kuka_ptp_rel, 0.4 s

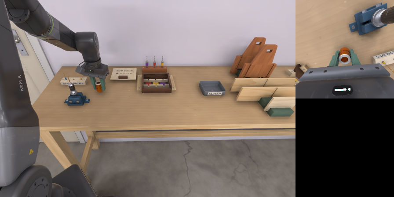R joints 40 41 85 0 54 17, 408 -376 896, 0 0 -100, 84 55 0, 33. Torso joints 433. Base. Camera -192 -136 1362, 54 -51 -67, -68 -73 1

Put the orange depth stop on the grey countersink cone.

PTP_REL {A1 -0.37, A2 -7.62, A3 -5.19, A4 0.13, A5 13.03, A6 -28.46}
GRIP(22.6)
